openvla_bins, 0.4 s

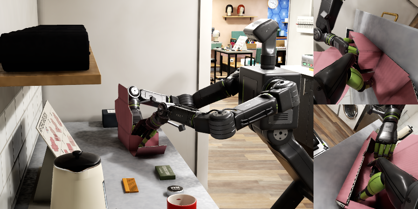R -86 160 2029, -2 98 19, 23 19 -95, 72, tips 15 -13 123, 14 104 124, 6 44 74, -10 40 66, -21 39 60. L -74 171 1888, -58 81 7, 16 20 -97, 44, tips 15 -17 124, 20 -77 125, 4 -75 125, -12 -76 122, -27 -78 110. Base. Camera 576, 0 -98 -20

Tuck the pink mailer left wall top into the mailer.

128 129 128 128 128 128 190 128 128 128 129 130 127 128 128 128 128 128 128 128 128 128 142 82 117 133 118 119 120 128 128 128 128 128 128 128 128 128 128 128 128 128 128 128 128 128 128
